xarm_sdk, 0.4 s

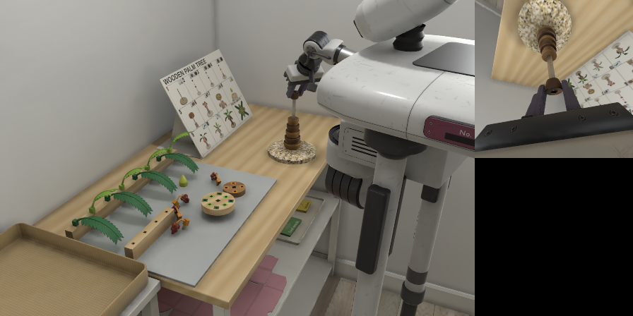R 678 -413 223, 48 -26 -84, 47 88 0, 31. Base. Camera -159 865 774, 57 -68 -46, -76 -64 -1
arm.set_servo_cartesian([678.2, -413.4, 223.3, -180.0, 33.2, 151.7])
arm.set_gripper_position(238)
base.move(0.0, 0.0, 0.0)

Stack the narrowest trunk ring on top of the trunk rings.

arm.set_servo_cartesian([678.7, -412.8, 215.4, -180.1, 33.1, 151.7])
arm.set_gripper_position(2)
